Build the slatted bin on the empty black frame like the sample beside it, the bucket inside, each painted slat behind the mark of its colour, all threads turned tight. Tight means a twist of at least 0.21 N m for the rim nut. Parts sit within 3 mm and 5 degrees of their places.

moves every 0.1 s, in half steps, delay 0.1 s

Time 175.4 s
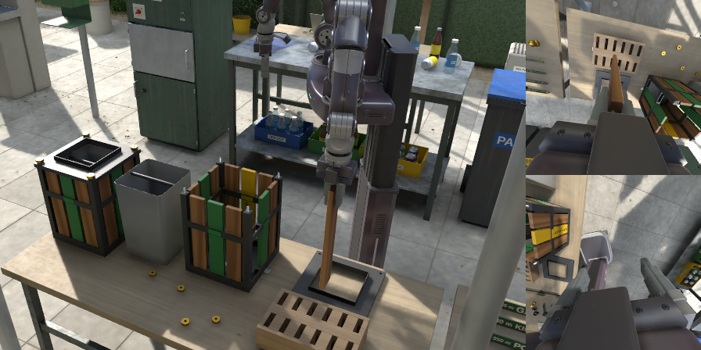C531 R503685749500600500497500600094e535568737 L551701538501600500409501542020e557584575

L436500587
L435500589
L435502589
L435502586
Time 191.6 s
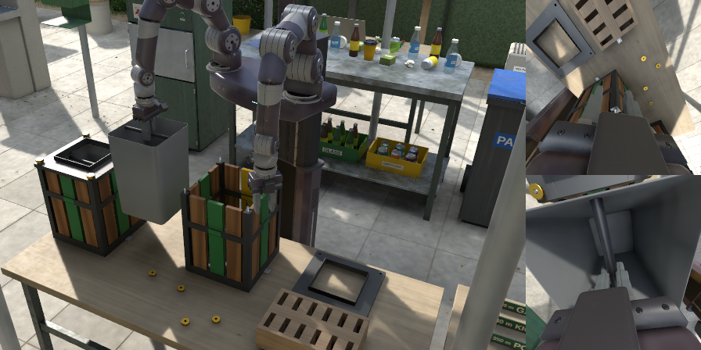C531 R402712654500600499542501591014e422593671 L506736576500600500406500465038e513610592

R497394501
R500396500
R500396500
R498396499
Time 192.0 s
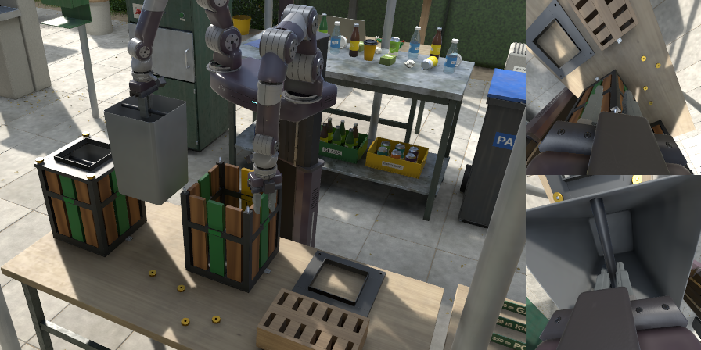C531 R402690654500600500542500591014e432578679 L506736576500600500406500465038e513610592

R498400499
R500414500
R500426500500500500500
R498448499
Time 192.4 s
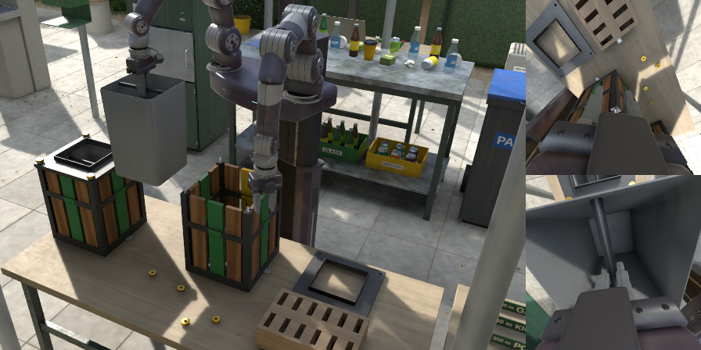C531 R402671654500600500542500591014e442569687 L506736576500600500406500465038e513610592

R497468501
R499482502
hold
hold
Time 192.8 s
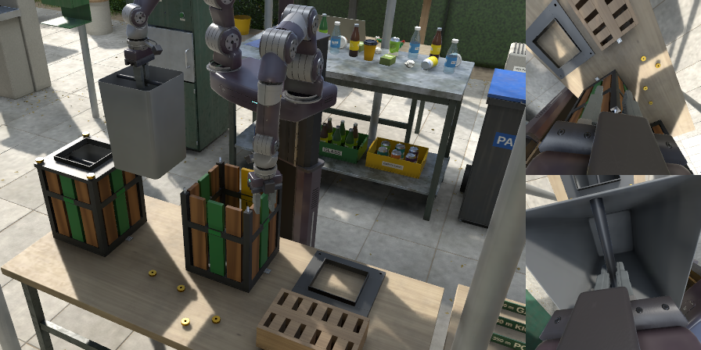C531 R402665654500600500542500591014e444567689 L506736576500600500406500465038e513610592

hold
hold
B497502503
B489508511
B478515522
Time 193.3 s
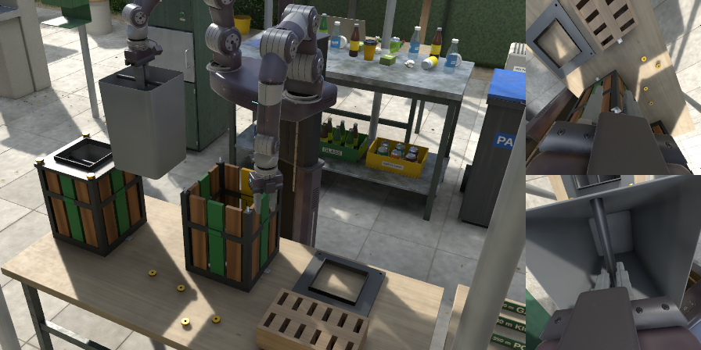C531 R402665654500600500541500591013e445567689 L508736576501600500407501464038e514610592

B467522533
B458528542
B452532548
B450533550
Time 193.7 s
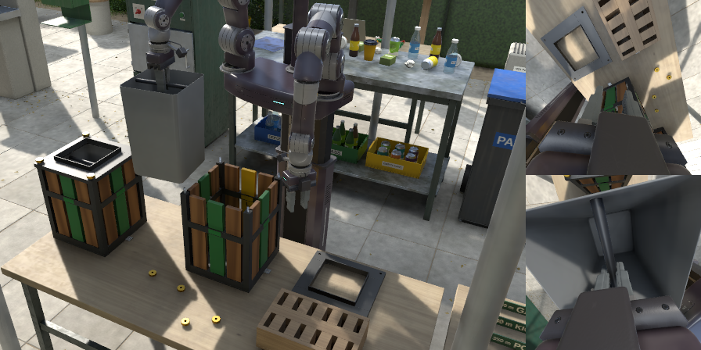C531 R425665647500600500531500595013e461567688 L538736582500600500411501454038e539610596

B451532549
B453531547
B460527541
B469520532
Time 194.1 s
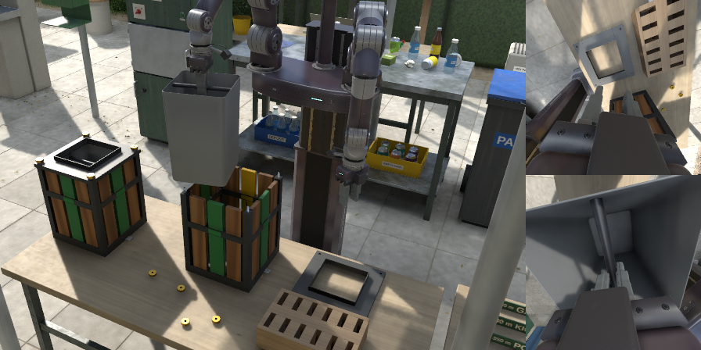C531 R457665642500600500517500599013e486567686 L578736593500600500419500442038e576610608

B480513521
B491506509
hold
hold
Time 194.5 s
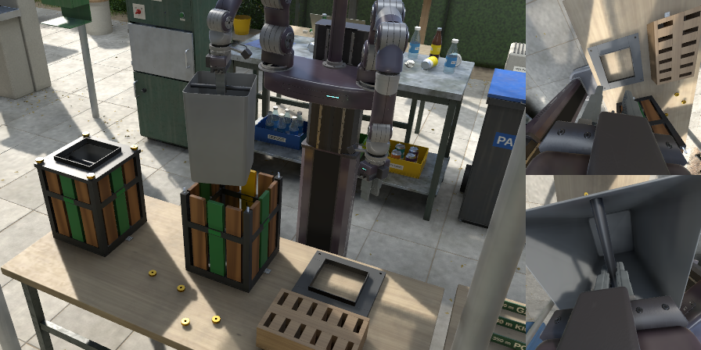C531 R468665642500600500512500599013e497567687 L592736600500600500422500438038e592610616

hold
hold
hold
hold
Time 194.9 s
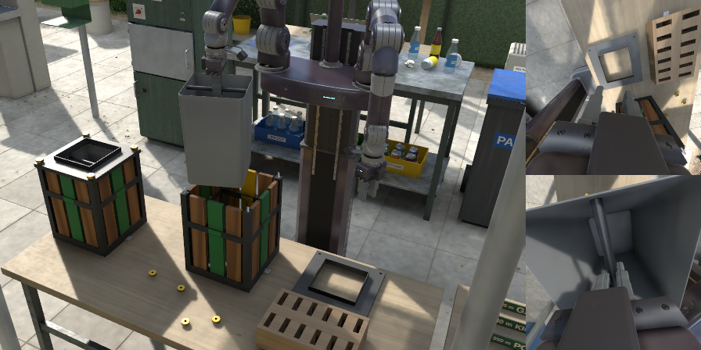C531 R466665640500600500512500599013e496567687 L590736599500600501422501438038e592610615

hold
hold
hold
R502496497500504500500 L499492502500504500500
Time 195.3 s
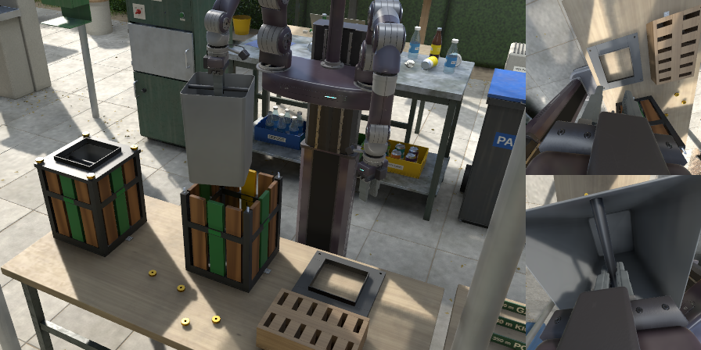C531 R467665641500600500512500599013e496567687 L590736599500600500422500438038e592610616

R508494491500508500500 L502482504500510500500
R514492483500512500500 L504468505500520500500
R518494476497518501500 L502456504500528500500
R526496479497524501500 L501448503500532500500
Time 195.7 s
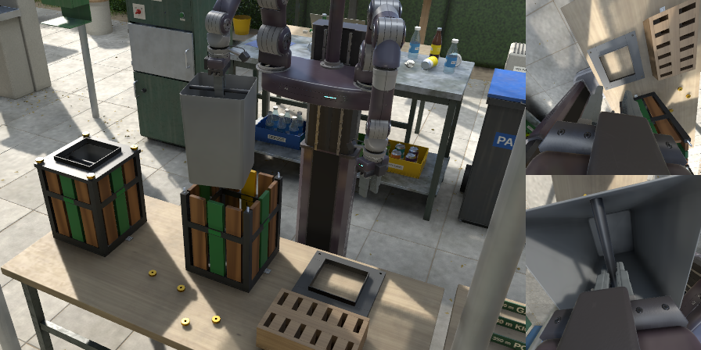C531 R468665637500600501520499598014e497568686 L590731599500600500415500447038e592607617

R532496485498526499500 L501444503500536500500
R535496495500522500500 L501442503500538500500
R531494504500516500500 L501444503500538500500
R522494507498510499500 L498446499500538500500
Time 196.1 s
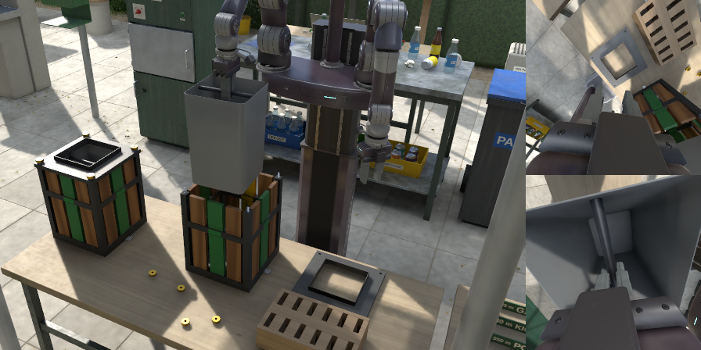C531 R475665634499600500538501593014e499568684 L590719599500600500404500472038e593597623

R514496507498506499500 L495448497502536501500
L488448492502536501500
R502494501 L485450490501536498500
L481452485500538500500
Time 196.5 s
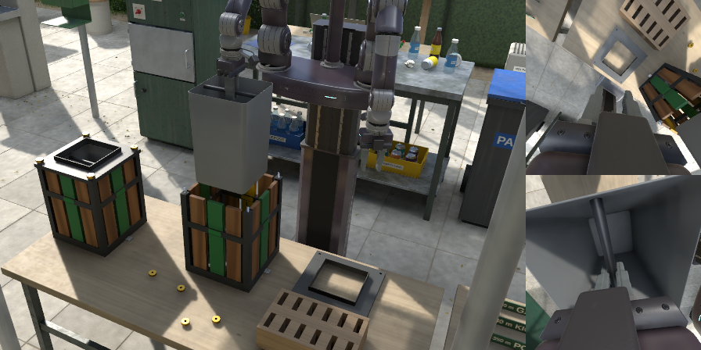C531 R477665635500600499542501591013e500567686 L589707597500600500400500500038e593589629

R501494503 L480456484500538500500
L476458482500536500500
L471458478500536500500
L470462477500536500500
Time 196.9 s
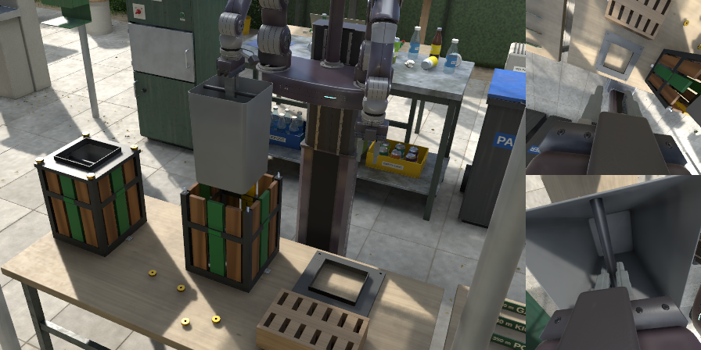C531 R477665635500600499542501591013e500567686 L584698593500600500404500528038e591584633

L467466480500538500500
L466470487500538500500
R501494503500502500500 L465472491499536502500
L463476497499536502500
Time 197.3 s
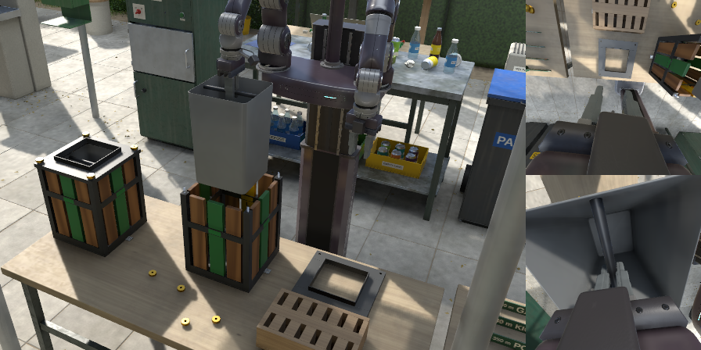C531 R477665635500600499542501591013e500567686 L576691589501600500416500554038e588581634

R502494504500500500500 L460478502500536500500
L458482508500538500500
R501496503 L458488513500536500500
L463492516500530500500
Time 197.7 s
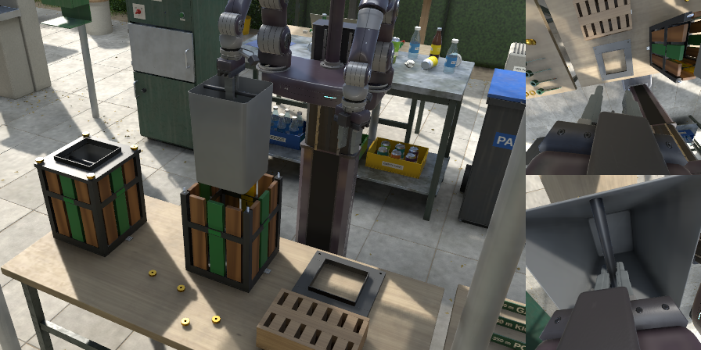C531 R477665635500600500542500591013e500567686 L567687589501600500434501575038e584580635

L470494516499526502500
L479496513501518503500
L489498509502510501500
L496498507
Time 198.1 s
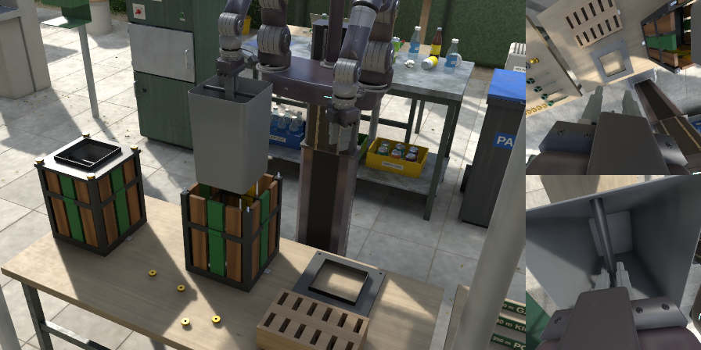C531 R477665635500600500542500591013e500567686 L561686591500600500448500585038e582579637

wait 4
R503494502
hold
hold
hold
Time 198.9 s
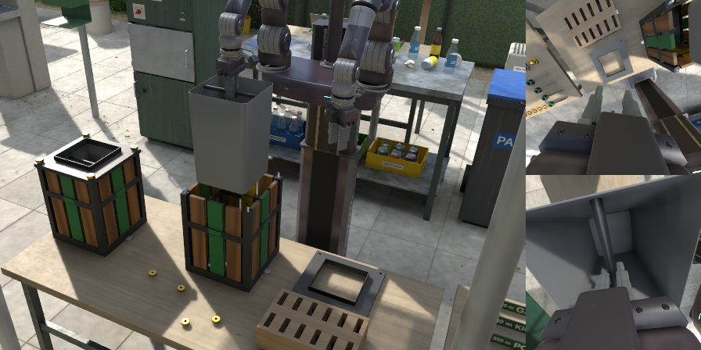C531 R477665635500600500542500591013e500567686 L560686592500600500449500586038e581579637

R502508504
R502524504
R502548504502500501500
R502568504
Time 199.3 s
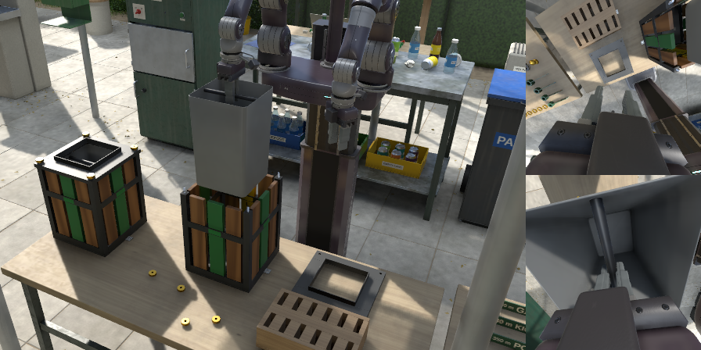C531 R477670635499600499542501591014e500568684 L561686592500600500449500586038e581579637

R502586504
R502596504
R502600504
R502600504
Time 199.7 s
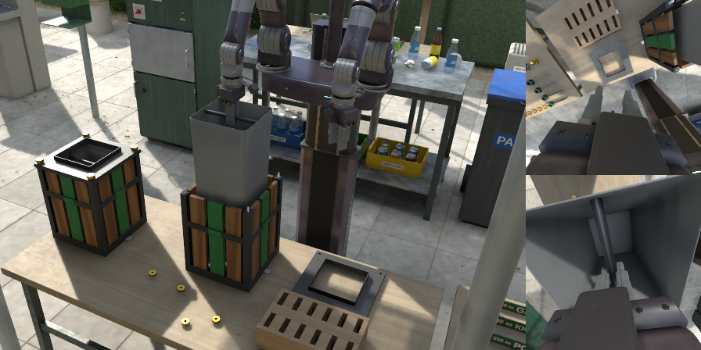C531 R477691635499600500542500591014e495576673 L560686592500600500449500586038e581579637

R502600504
R501600506
R502600504
R501600503
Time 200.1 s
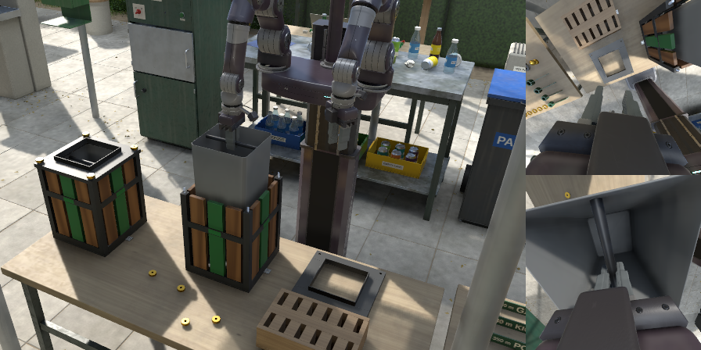C531 R477714635500600500542500591014e489591660 L560686592500600500449500586038e581579637

R502600504
R502600504
R502598504
R502598504
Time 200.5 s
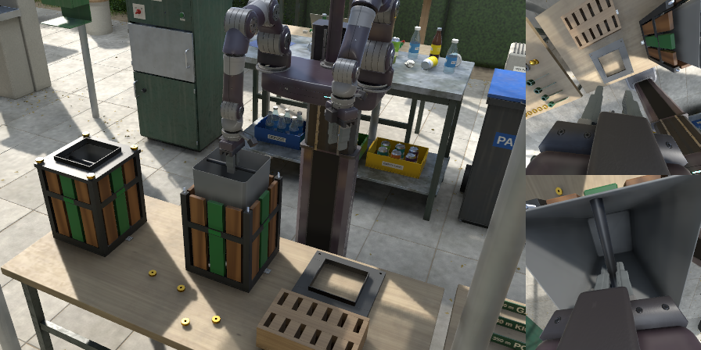C531 R477737634500600501542500591014e485610650 L560686592500600500449500586038e581579637

R503586502
R503568502
R502546504
R502524504
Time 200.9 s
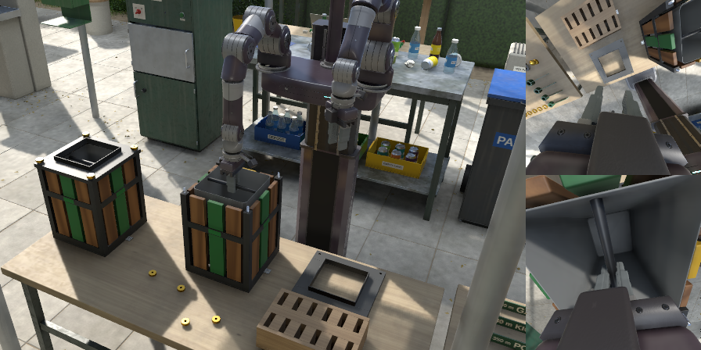C531 R477756634500600500542500591014e483629646 L560686592500600500449500586038e581579637

R502508504
hold
hold
hold
hold
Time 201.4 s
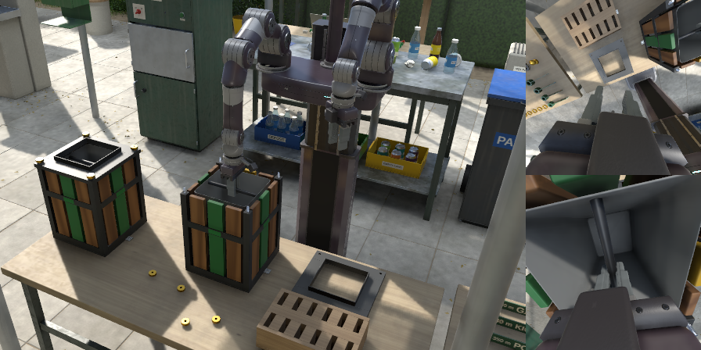C531 R477759635499600500542500591013e483634646 L560686592500600500449500586038e581579637

hold
R500500500
R501508498
R503510499
R503510502500500500521
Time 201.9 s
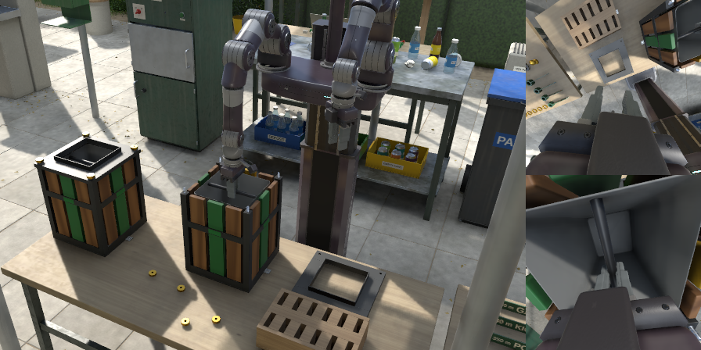C531 R477761634499600500542500591013e483635646 L560686592500600500449500586038e581579637

R502506504
hold
hold
R501496503
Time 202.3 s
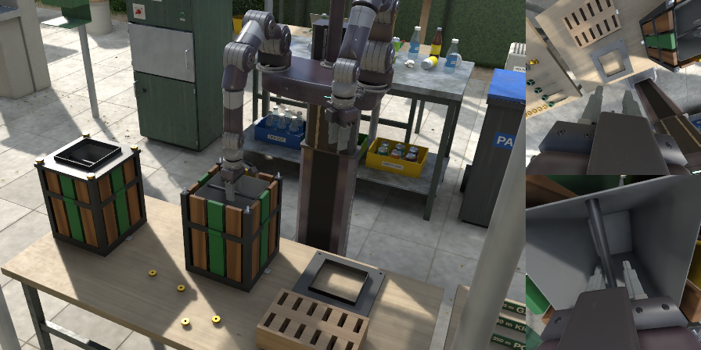C531 R477762634499600500542500591034e483637645 L561686592500600500449500586038e581579637

R501486503
R502474501
R500450500
R500426500
